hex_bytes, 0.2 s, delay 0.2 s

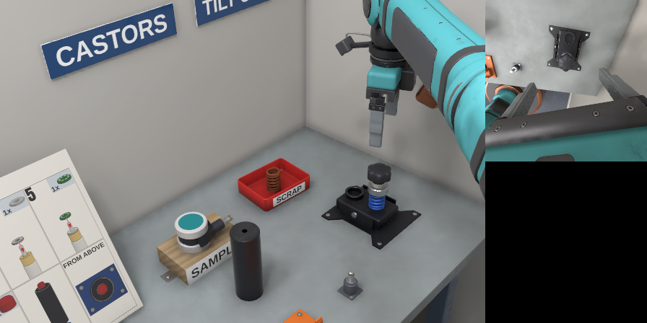R 222 500 845, 0 100 -1, 43 1 90, 110. Camera 722, -4 56 83, 100 7 0

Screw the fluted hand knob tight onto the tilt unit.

done
